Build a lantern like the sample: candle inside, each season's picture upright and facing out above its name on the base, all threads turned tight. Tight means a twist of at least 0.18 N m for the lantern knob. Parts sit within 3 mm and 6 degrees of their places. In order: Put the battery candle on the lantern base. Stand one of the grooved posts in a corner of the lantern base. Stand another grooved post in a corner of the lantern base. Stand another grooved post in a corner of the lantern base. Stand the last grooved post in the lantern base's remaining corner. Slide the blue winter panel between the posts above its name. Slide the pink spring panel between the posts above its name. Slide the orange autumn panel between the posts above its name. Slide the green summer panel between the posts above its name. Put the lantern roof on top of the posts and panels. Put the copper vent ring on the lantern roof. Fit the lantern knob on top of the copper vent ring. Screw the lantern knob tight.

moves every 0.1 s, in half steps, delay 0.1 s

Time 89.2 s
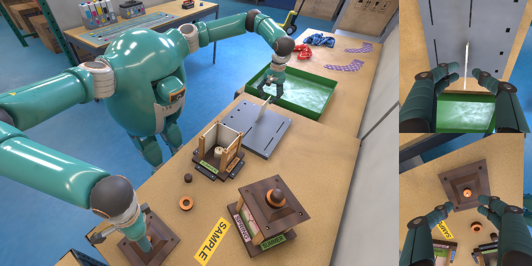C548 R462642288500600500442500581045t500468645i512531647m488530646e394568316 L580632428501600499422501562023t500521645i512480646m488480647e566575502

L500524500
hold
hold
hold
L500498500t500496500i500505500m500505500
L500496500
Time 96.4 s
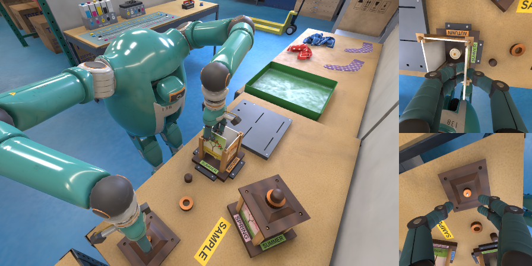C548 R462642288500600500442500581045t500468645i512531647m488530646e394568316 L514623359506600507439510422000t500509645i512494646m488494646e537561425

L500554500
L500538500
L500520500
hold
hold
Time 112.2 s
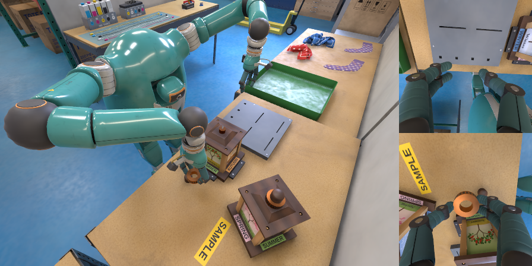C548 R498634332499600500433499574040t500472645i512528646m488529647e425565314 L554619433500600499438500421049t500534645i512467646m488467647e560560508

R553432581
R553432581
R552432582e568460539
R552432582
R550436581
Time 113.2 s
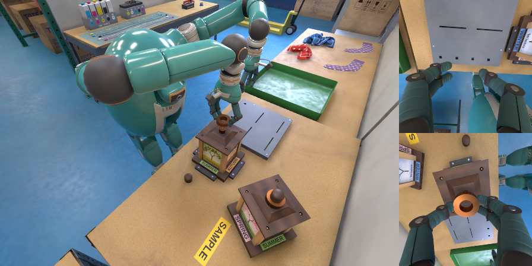C548 R522612369499600500433499574040t500472645i512528646m488529647e457552332 L554619433500600500438500421049t500534645i512467646m488467647e560560508

hold
hold
hold
R500502500
R500506500
R500510500
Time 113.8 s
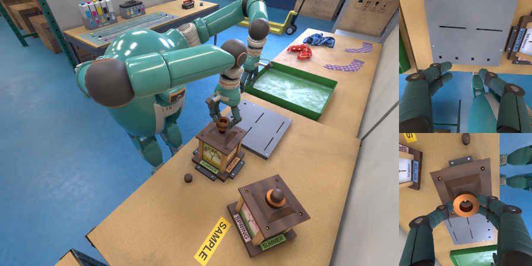C548 R522614369499600500433499574040t500472645i512528646m488529647e458553331 L554619433500600500438500421049t500534645i512467646m488467647e560560508

R501510499499498501500
R501510499
R500512500
R500512500
R500512500
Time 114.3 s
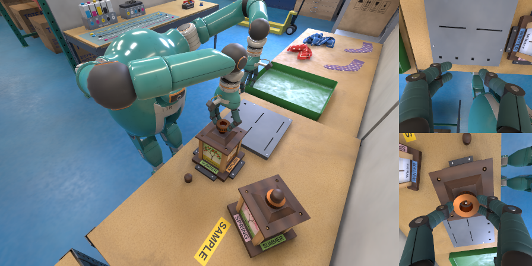C548 R522617369498600499432499573040t500472645i512528646m488529647e459554331 L554619433500600500438500421049t500534645i512467646m488467647e560560508

R500510500
R500510500
R500510500
R500512500
R500512500
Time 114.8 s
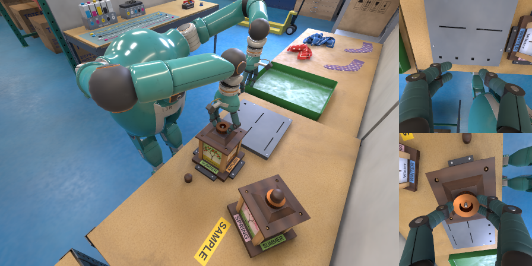C548 R522619369498600499432499573040t500472645i512528646m488529647e459556331 L554619433500600500438500421049t500534645i512467646m488467647e560560508

R500512500
R500510500
R500506500
hold
R500500500
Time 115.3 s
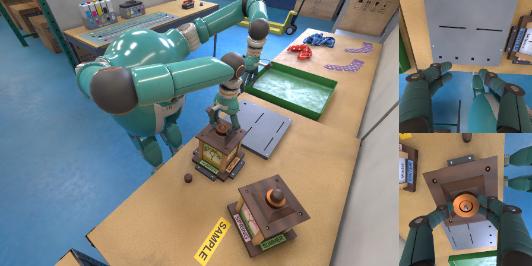C548 R522622369498600499432499573040t500471645i512527646m488528646e459557330 L554619433500600500438500421049t500534645i512467646m488467647e560560508

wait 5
Rt500507498i500495499m500494499
Rt500499500i500499500m500499500
Rt500499500i500502500m500502500
Rt500498500i500503500m500503500
R500498500t500497500i500504500m500504500
R500494500500498500500
R500478500m500501500
R498462496500496500500
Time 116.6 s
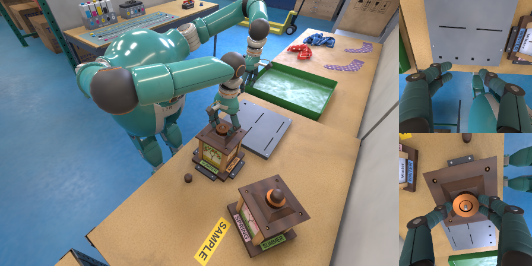C548 R522621369498600499432499573048t500467645i512531646m488532647e459557330 L554619433500600500438500421049t500534645i512467646m488467647e560560508

R494446480500478500500t500499500i500501500
R486446462500456500500
R477480443500434500500
R471522429501418501500
R463544429501412501500
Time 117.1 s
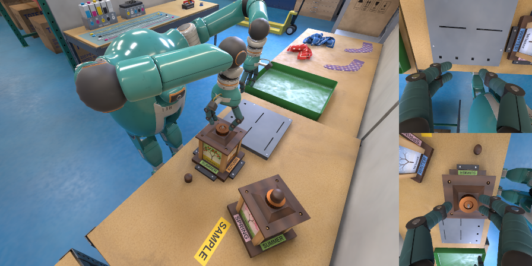C548 R519611361499600499413499549050t500466645i512532646m488533647e453555328 L554619433500600499438500421049t500534645i512467646m488467647e560560508

R456546439501410499500
R446544455501408499500e440528465
R437544468500408500500
R427550481500410500500
R423560488501414499500
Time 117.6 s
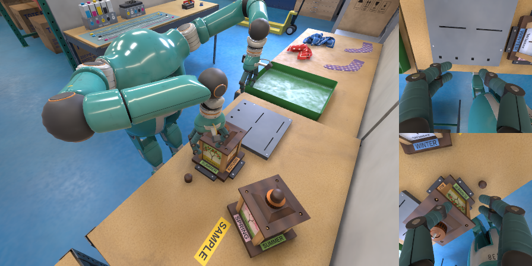C548 R506623347499600500405499469050t500466645i512532646m488533647e438564317 L554619433500600499438500421049t500534645i512467646m488467647e560560508

R433576492501428499500
R449590496500444500500
R470598499500466500500
R487596499500484500500e498538493
R497576500
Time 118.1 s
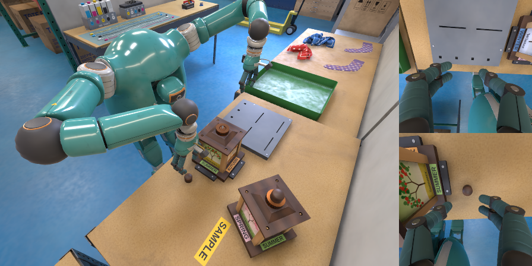C548 R491644345499600500438500421050t500466645i512533646m488533647e425575312 L554619433500600499438500421049t500534645i512467646m488467647e560560508

R499552501
R499526501
R500508500
hold
hold
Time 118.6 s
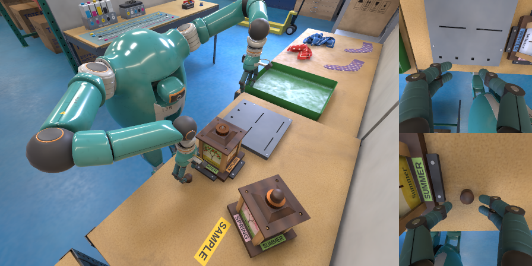C548 R490656345499600500440500420050t500466645i512533646m488533647e426580311 L554619433500600500438500421049t500534645i512467646m488467647e560560508

R500516497t500504500i500496500m500496500
R498532496t500505500i500495500m500495500
R498538496
R501534496t500503500
R501522499
